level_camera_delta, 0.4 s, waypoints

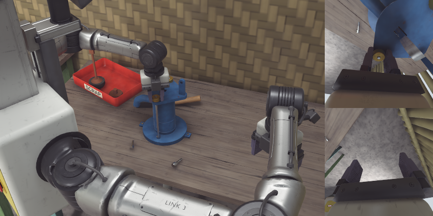R 244 726 710, 0 100 0, 62 0 -79, 94. L -58 868 1177, 0 100 1, 99 0 12, 29. Base. Camera 1083, -3 62 79, 100 4 0

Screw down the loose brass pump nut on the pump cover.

R500500500 L500500500500609500490 B500500500
